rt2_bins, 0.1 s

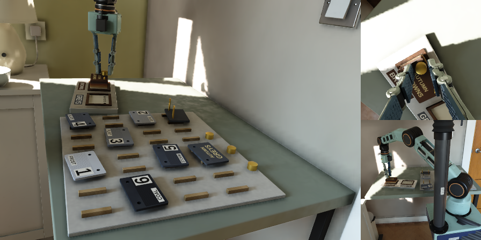R 507 418 76, 1 1 -100, 85 -53 0, 29. Base. Camera 195 -588 319, 50 78 -37, 86 -50 11

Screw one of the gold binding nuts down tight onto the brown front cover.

0 128 128 128 127 128 174 202 128 128 128
